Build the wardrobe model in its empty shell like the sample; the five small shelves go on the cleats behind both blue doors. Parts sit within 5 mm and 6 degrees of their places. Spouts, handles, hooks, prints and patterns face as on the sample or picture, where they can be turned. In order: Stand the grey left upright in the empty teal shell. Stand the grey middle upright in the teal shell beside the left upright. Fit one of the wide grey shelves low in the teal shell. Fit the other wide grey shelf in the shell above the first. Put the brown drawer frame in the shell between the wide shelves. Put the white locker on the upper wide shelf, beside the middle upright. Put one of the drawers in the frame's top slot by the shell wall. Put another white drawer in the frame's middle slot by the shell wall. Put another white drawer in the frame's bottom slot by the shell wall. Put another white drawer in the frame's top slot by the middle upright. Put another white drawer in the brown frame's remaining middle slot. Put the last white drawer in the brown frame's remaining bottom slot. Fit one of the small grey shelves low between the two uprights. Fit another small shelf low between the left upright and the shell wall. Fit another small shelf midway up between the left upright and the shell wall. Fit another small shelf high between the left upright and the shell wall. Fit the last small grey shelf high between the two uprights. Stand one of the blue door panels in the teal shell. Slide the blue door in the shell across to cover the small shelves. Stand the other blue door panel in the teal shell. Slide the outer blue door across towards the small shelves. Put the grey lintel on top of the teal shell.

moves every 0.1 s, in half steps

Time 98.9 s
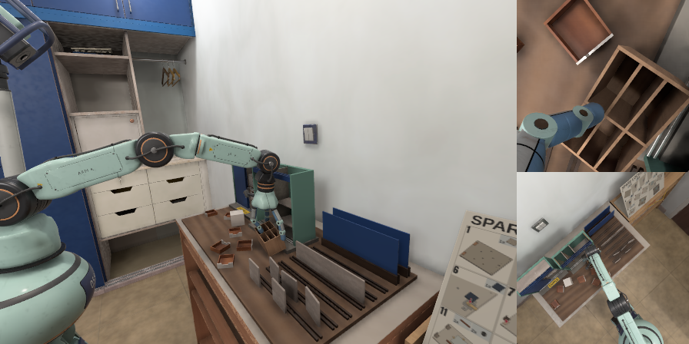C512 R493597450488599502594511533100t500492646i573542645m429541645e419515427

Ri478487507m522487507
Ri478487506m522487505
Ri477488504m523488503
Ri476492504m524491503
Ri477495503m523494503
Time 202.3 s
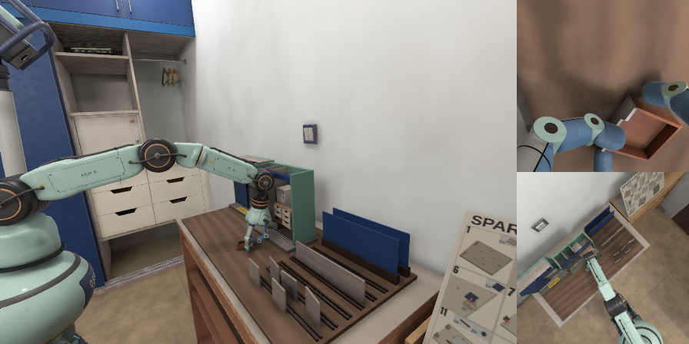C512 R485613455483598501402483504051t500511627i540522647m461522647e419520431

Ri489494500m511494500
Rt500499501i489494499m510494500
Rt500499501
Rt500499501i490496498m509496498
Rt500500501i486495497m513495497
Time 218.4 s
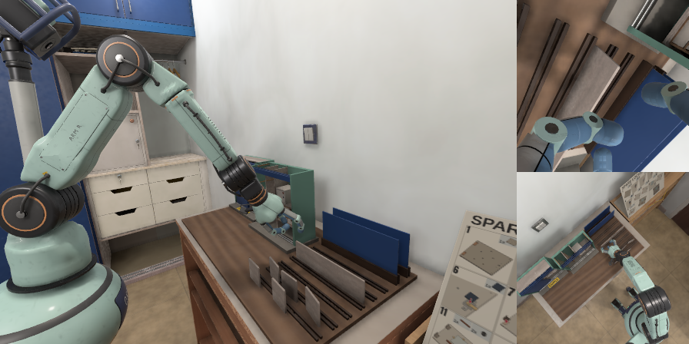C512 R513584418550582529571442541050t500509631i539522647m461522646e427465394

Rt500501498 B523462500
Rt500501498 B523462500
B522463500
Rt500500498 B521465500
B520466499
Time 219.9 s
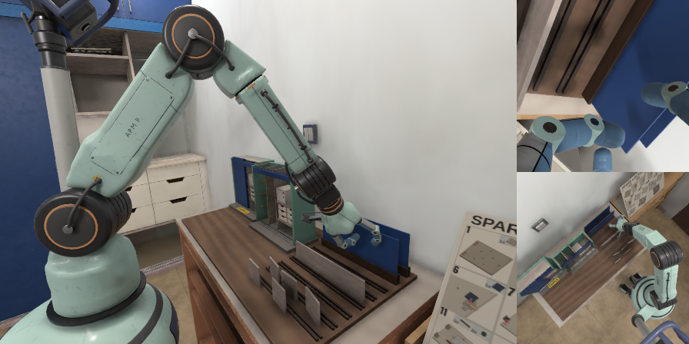C512 R555584396550582529571442540050t500510629i539522647m461522646e470465370

Rt500499502
hold
Rt500501498
Rt500501498
hold
Rt500500498
hold
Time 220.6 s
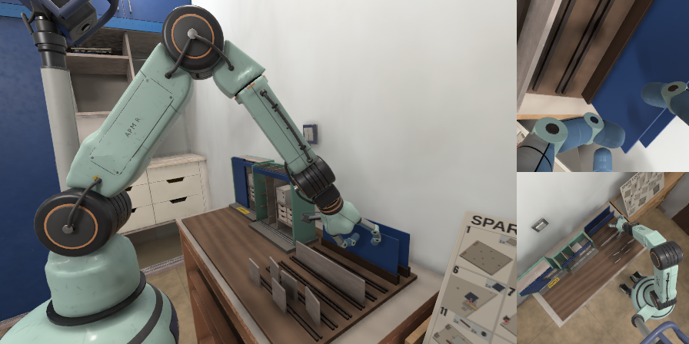C512 R554584396550582529571442541050t500510628i539522647m461522646e470465370

hold
hold
R486500503499502504500t500481515i491495500m509495500
R471500506496502509500t500471519i490494500m510494500
R459500508494502511500i489494500m510494500
R451502510493504514500i489494500m510494500
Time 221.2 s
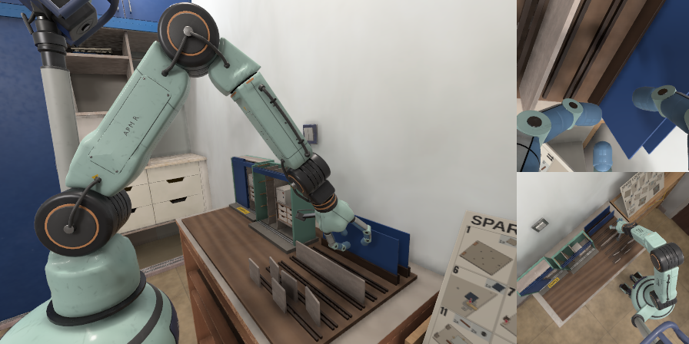C512 R549584397546585526574447541040t500486645i530517647m469517646e467464371

R449502510493504516500t500462504i489494500m510494500
R449502510493504516500t500455500i489494500m510494500
R445502511491504518500t500473499i495497500m506497500
R437502513490506520500t500505497i495497500m505498500
R423502513489506525500t500510499m504498500
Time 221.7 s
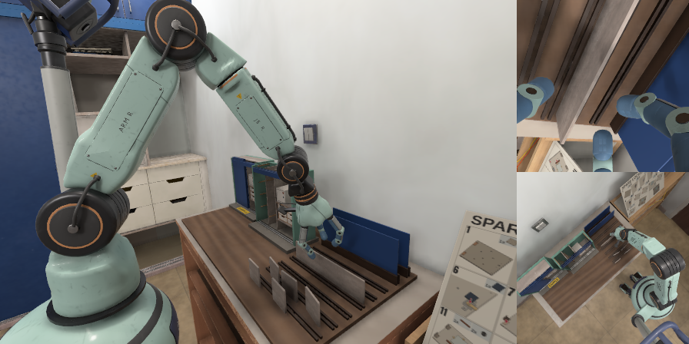C512 R533585400532593518583463541047t500449647i519511647m481511647e461460374

R411502516487508527500t500511499
R402502518486508529500t500512500
R400502520486508531500t500512500
R406508519486508529500t500512500
R420516516487508527500t500513500
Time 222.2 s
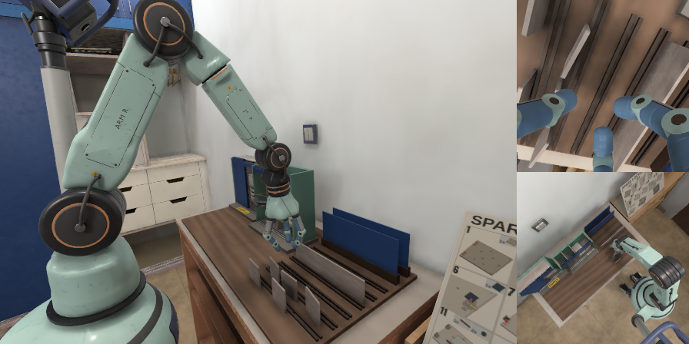C512 R508586404509600504592491538030t500468647i516509647m484509647e453456378

R447526511491504518500t500512500
R475530505498502509500t500505498i493496497m507496497
R492520502t500504500i500500499m499500500
R498506500500500502500t500502500i501501500m499501500
R500500500
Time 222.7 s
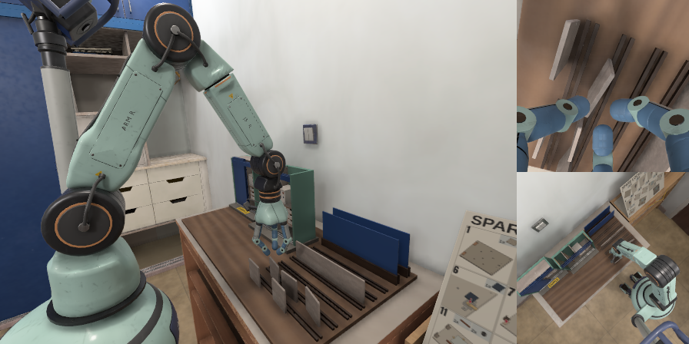C512 R500591405500600500593500536020t500479646i515508646m485508646e455458382

Ri502501501m498501501
R500502500
R500512500
R500522500
R500528500
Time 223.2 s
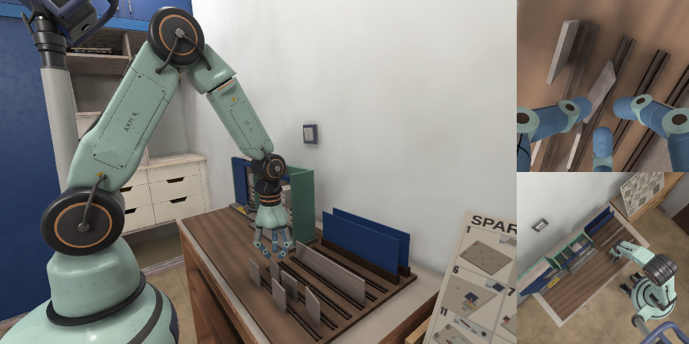C512 R500594405500600500593500536022t500480646i516509647m483510647e457460382

R500530498500500502500
R500528498
R500524500
R500518500
R500516500
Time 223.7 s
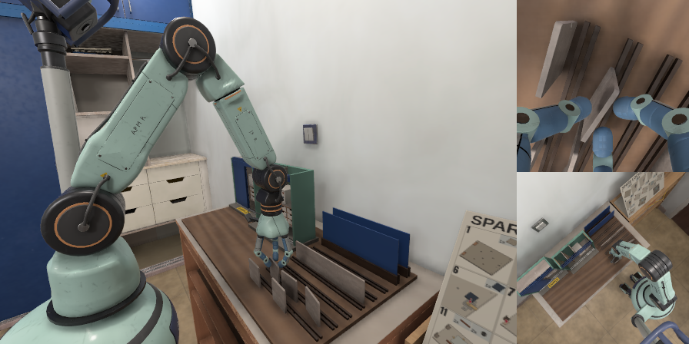C512 R500601405499600500593501536022t500480646i516509647m483510647e462463385

hold
hold
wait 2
R498500500t500505500i496497500m505497500
hold
R498500498t500505500i495497500m505497500
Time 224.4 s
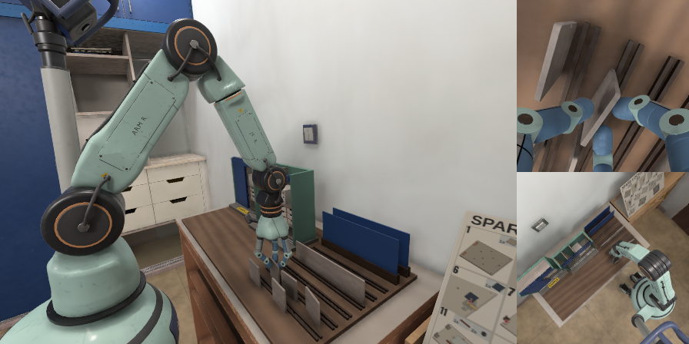C512 R500601405499600500593501536016t500484647i514508647m486508647e462464385

Rt500505500i495498500m505497500
Rt500505500i495498500m505497500
Rt500505500i495497500m505497500
Rt500499500i495497500m501499500
Ri495496499m500499499
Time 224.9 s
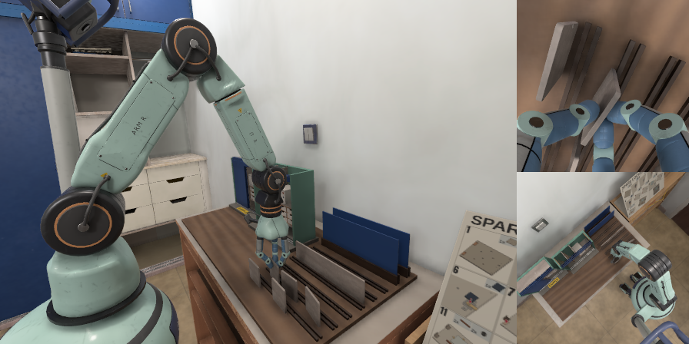C512 R499601405499600500593501536006t500488648i508506648m491506648e462464385

Rt500510495i490493493m512492493
R500492500t500521489i482488485m522487484
R500480500t500527484i476485478m529483476
R500460500
R498440500t500523486i475484478m526484478
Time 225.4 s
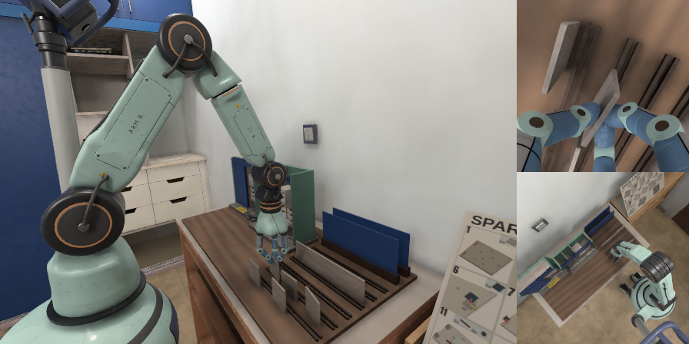C512 R499597405499600500593501536000t500490646i505504646m495505645e459461383

R498422502498498498500
R497416505495494497500
R493440516487486495500
R489470527476474491500
R487494537469464486500
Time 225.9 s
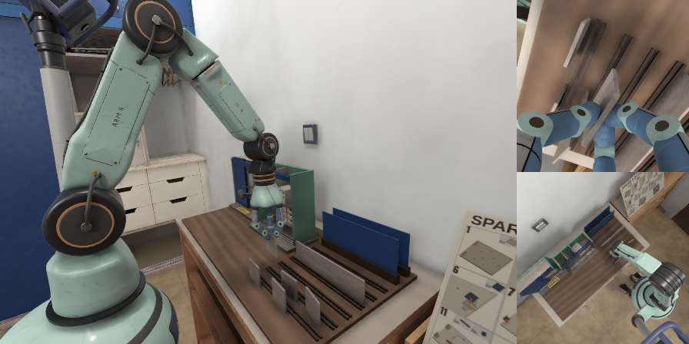C512 R498580407504599490589501546000t500490646i505504646m495505645e447454381

R482508544464458483500
R480516545462456481500
R480516545462458481500
R480516545462456481500
R480516543462456481500
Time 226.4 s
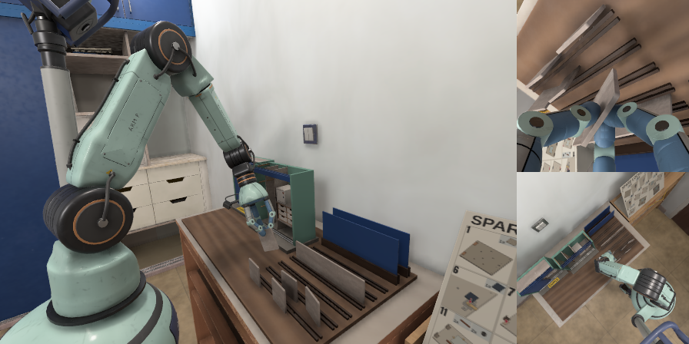C512 R494583418530588463564510576000t500490646i505504646m495505645e445460398

R480516541464456481500
R480516541464456481500
R482516540462456481500
R480518541462456481500
R480518541462458481500
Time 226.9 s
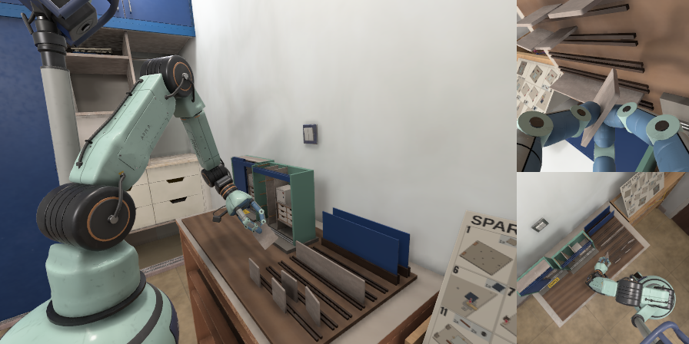C512 R490586429561565455533531589000t500490646i505504646m495505645e439471417

R479518539462456481500
R481518538462456481500
R481518538462456481500
R481516538464456481500
R481516536464456483500
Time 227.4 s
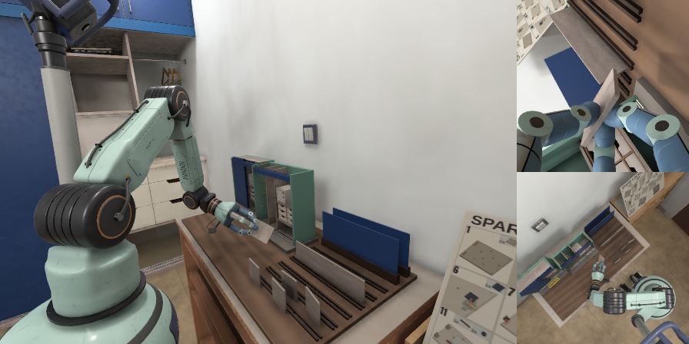C512 R486590440587537467505559580000t500490646i505504646m495505645e430485433

R481518536462456481500
R483518536462456481500
R483516536462456481500
R483516536462456481500
R485516536464456481500
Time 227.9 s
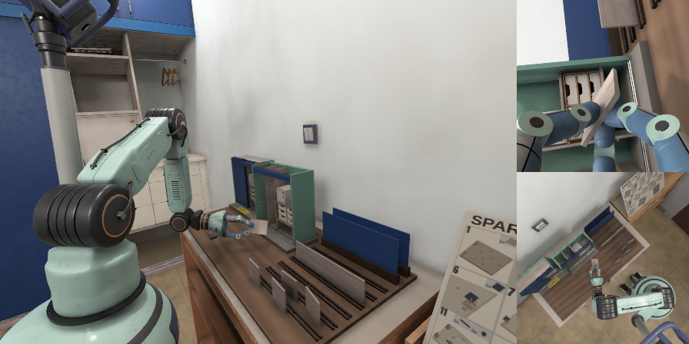C512 R482594452599514496490585552000t500490646i505504646m495505645e423499443

R483516536464456481500
R485516536464456483500
R487514535462456483500
R487514535462456481500
R489514535464458483500
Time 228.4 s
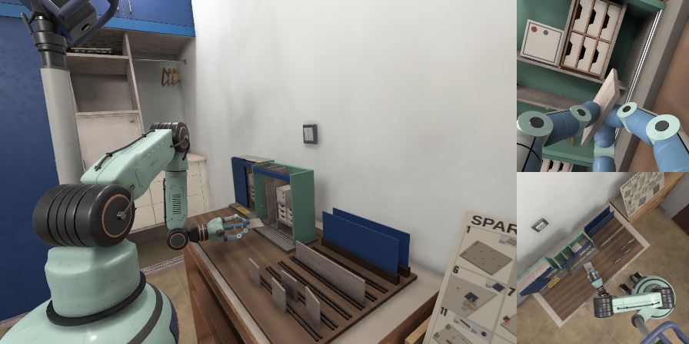C512 R477597463594503534492599514000t500490646i505504646m495505645e424509447

R505512534473468487500
R521512533482478489500
R530510529491488496500
R531506522
R518502511
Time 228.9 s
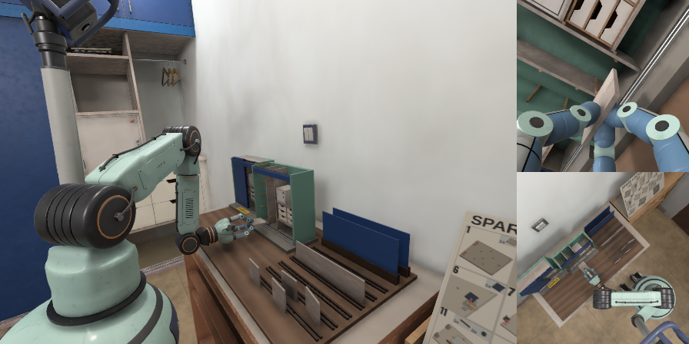C512 R482600472587503550498600498000t500490646i505504646m495505645e433512446

R507500503
hold
hold
R509500502502498502500
R520498506504498501500
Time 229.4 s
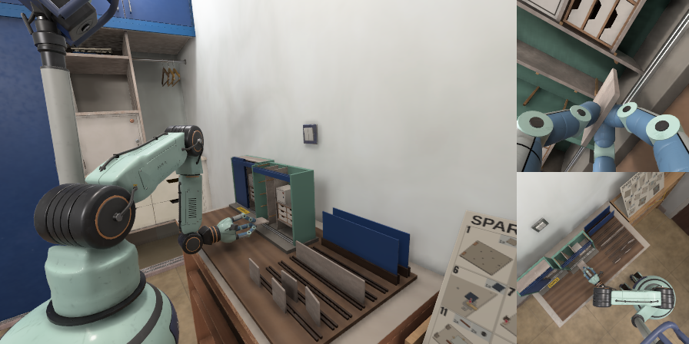C512 R484600472586503551497600499000t500490646i505504646m495505645e435512445

R527498511
R530500516
R530500518500500502500
R532500518
R532498518
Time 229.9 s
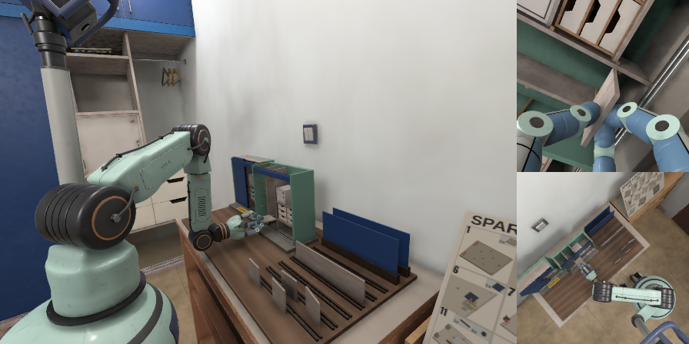C512 R492600477586503551496600500000t500490646i505504646m495505645e441512443

R535500520
R535500520
R532502518
R525502513
R516502509
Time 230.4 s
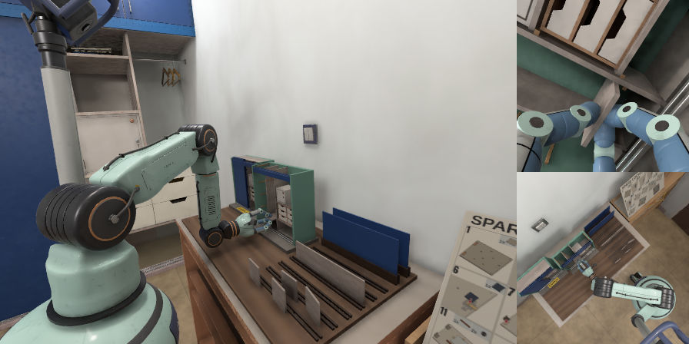C512 R500600481586503550496600501000t500490646i505504646m495505645e446512442

R507502505
hold
R500500500
hold
Rt500518490i480488485m520487485
Rt500506497i493495496m507495496
Rt500499500i501500500m499500500
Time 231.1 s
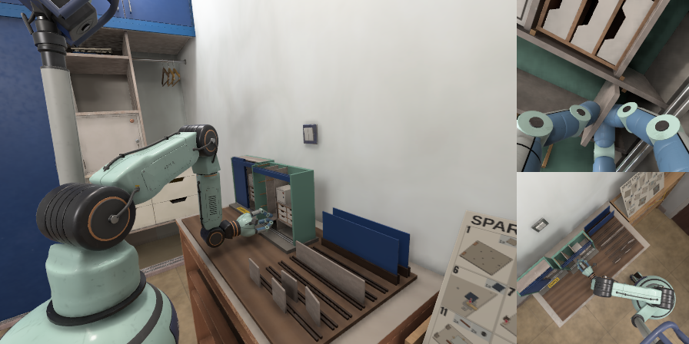C512 R501600482586503551496600500001t500489647i506505646m494505646e447513441

Rt500497500i503501500m497501500
Rt500496499i504502499m496502499
Rt500493499i508504500m492504500
Rt500493500i508504501m492503501
Rt500497500
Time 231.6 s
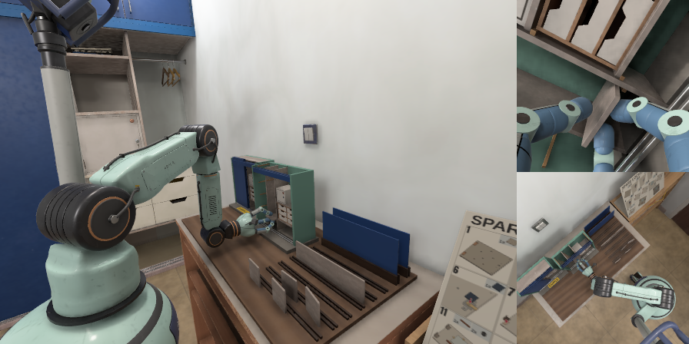C512 R501600482586503551496600500019t500480646i514509646m486509646e447513441

hold
R500502500i501500500
R500506500t500501500
R500506500
R500506500
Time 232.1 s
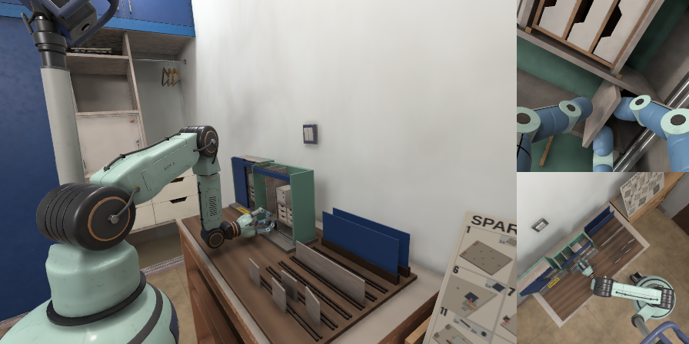C512 R501601482586503551496600500020t500481646i515509647m485509647e447513442

hold
hold
hold
R493502495
R484502491
R480498490
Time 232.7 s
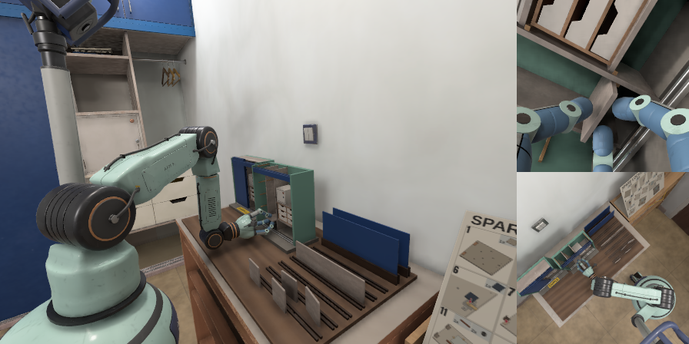C512 R499602481586503551496600500020t500482646i515509647m485509647e446514442

R482494489
R486488493
R493482495
R502484502
R511490506
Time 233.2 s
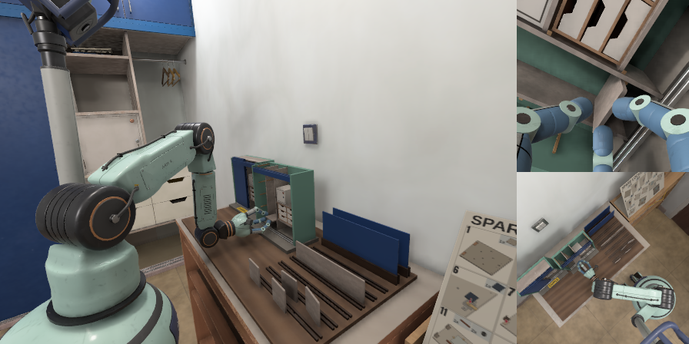C512 R496599479586503551496600500020t500482646i515509647m485509647e444511442

R518496511
R521500512
R516502511
R512500508
R507500503
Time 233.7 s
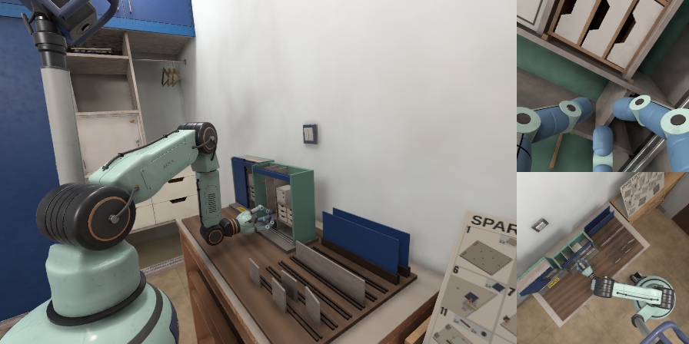C512 R501598482586503550496600500020t500482646i515509647m485509647e447511441

hold
Ri501500500
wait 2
Rm499501500
R498500498t500499500m498501500
R486500493
R472500483
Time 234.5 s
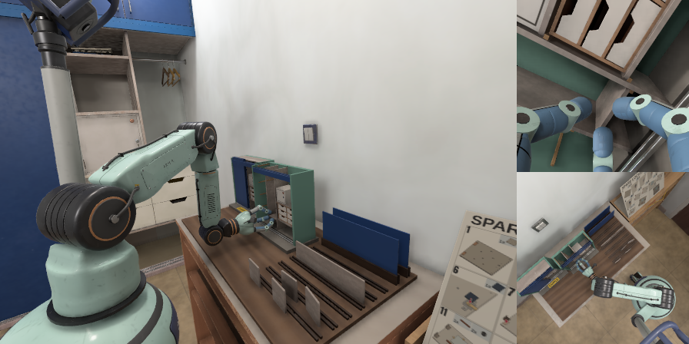C512 R499598481586503551496600500022t500481646i516509646m483510646e446510441

R460500473502502500500
R456498466507506503500
R469496457516518509500
R488492449525530513500
R503492444532540518500
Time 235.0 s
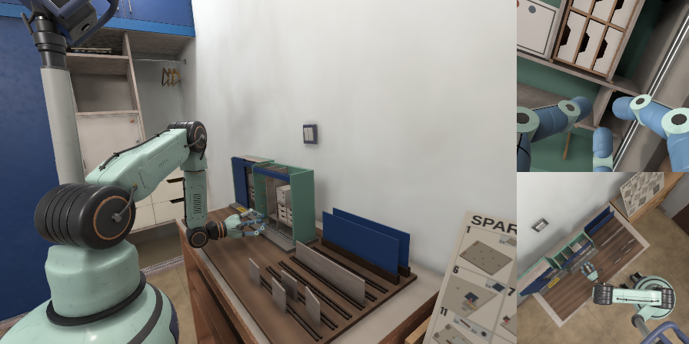C512 R492597469593504537490598516022t500481646i516509646m483510647e438509443

R511490443536544519500
R513490444538546519500
R515488442539546521500
R515488442539546521500
R514488440537546521500
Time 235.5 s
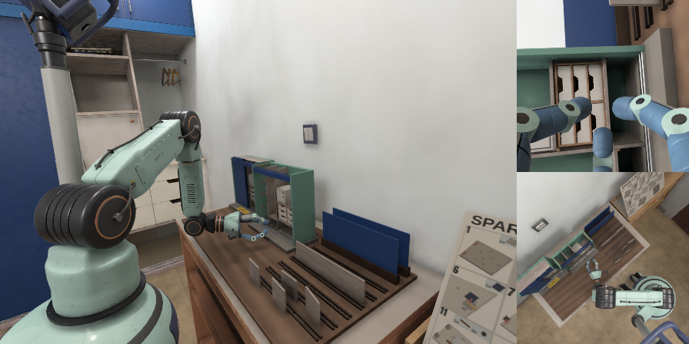C512 R495595452599515501487583554022t500481646i516509646m483510647e435501441

R514488440537546521500
R514488440539548523500
R515488442539546521500
R517486442539546521500
R517486442537546521500
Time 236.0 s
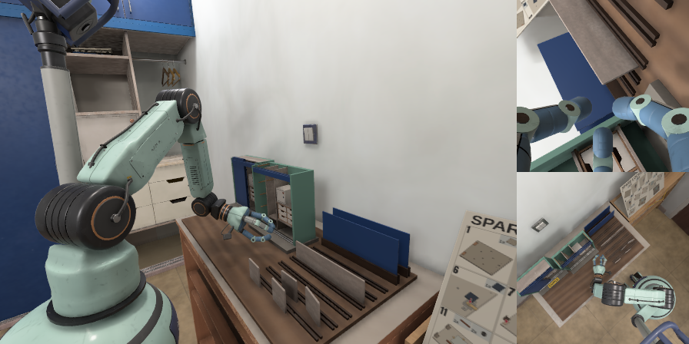C512 R499592435587539470503557582022t500481646i516509646m483510647e439486431

R517488442537544521500
R516488440537544521500
R516486440537544521500
R516486440537546521500
R516488440537544521500
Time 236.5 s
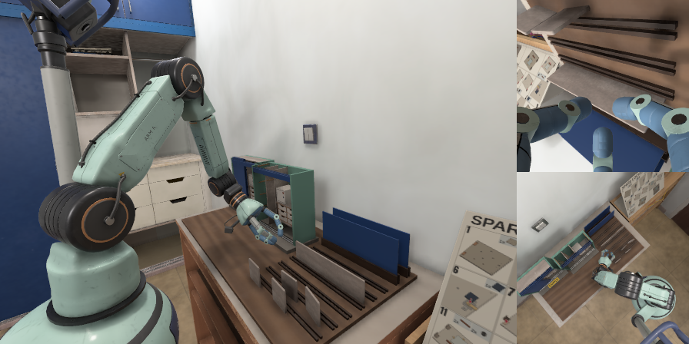C512 R502590418561567457531529590022t500481646i516509646m483510647e446471414

R518488437539544521500
R518488437537544521500
R516488438537544521500
R516488438536544519500
R516488436537546521500
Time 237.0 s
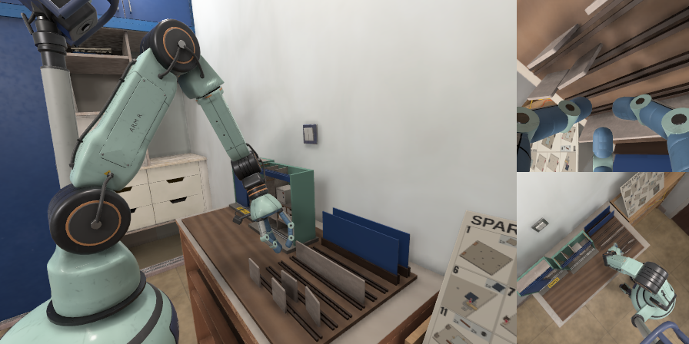C512 R505588401530590467564507577022t500481646i516509646m483510647e451460392

R516490438535544522500
R515496444532540518500
R513506451529534514500
R508518470518520509500
R504524487509510504500
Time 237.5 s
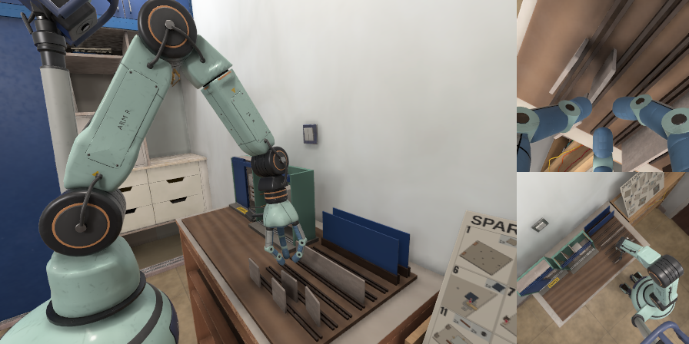C512 R508589390510598485583500556022t500481646i516509646m483510647e455457379

R500518498
hold
hold
R500502498
R500512498
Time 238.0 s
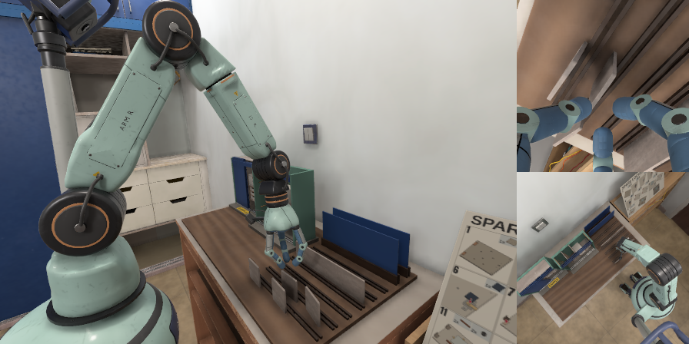C512 R508591390510598485583500555022t500481646i516509646m483510647e457458379

R500524498
R500530500
R498530500
R498526500
R500522498
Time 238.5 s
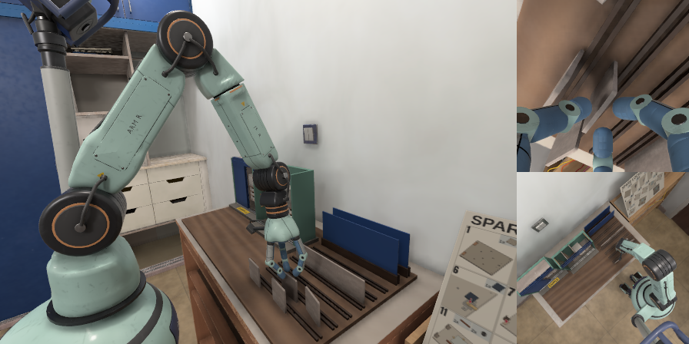C512 R507599389509598485583500555022t500481646i516509646m483510647e461462381

R500518500
R500516500
hold
R500502500
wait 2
Rt500504500i496498500m504498500
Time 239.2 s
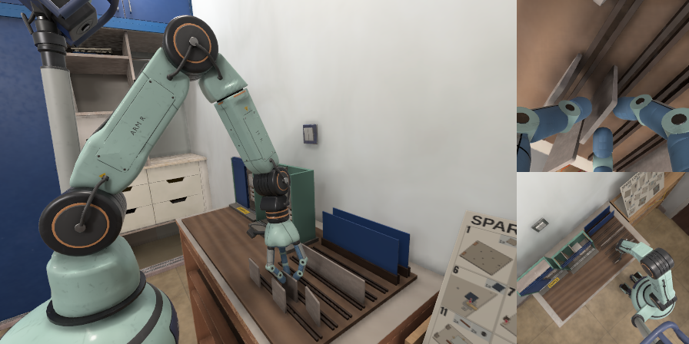C512 R507601389510598485583500555022t500481646i516509646m483510647e464464382

R498500498
Rt500504500i496498500m504498500
Rt500504500i496498500m504497500
Rt500504500i496498500m504497500
Rt500504500i496498500m504497500
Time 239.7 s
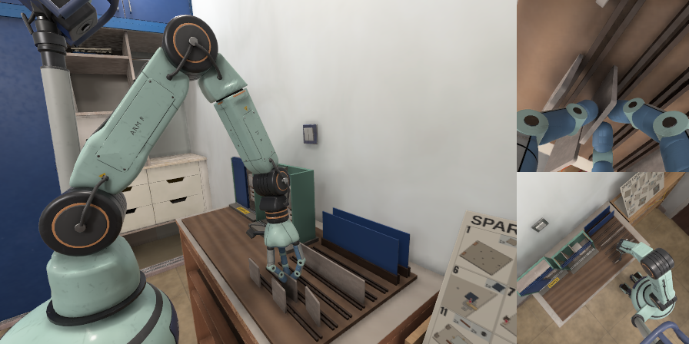C512 R507601389510598485583500555009t500487647i510506647m489506647e464464382

Rt500505500i496497500m505497500
Rt500499500i500499500m505497500
Rm505497500
R500492500t500502499i498498499m502498499
R500480500t500512495i487492493m511493492
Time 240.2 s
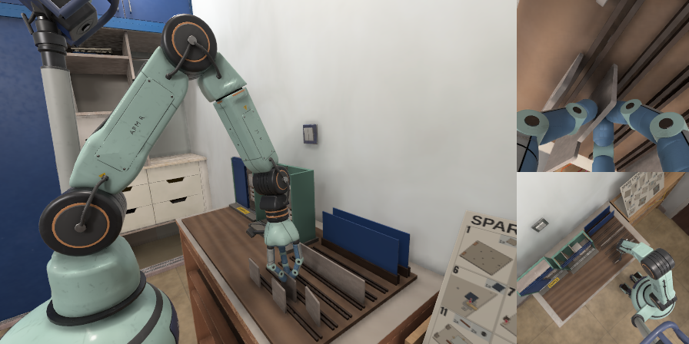C512 R507600389510598485583500556005t500487647i509505647m493505647e463463382

R500458500t500521489i477487484m520488483
R498438500t500525484i473484477m526484476
R498420502498498500500t500524485
R495416507496494499500m525484478
R489440525486484493500t500523486
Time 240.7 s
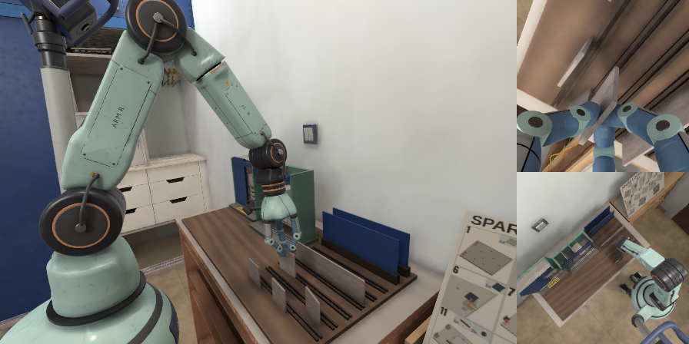C512 R506582390512598483581500559000t500489646i505504645m495504645e451455377

R480468543477472486500
R473496556470462482500
R470508563465458478500
R468512566465456476500
R468512566465454476500
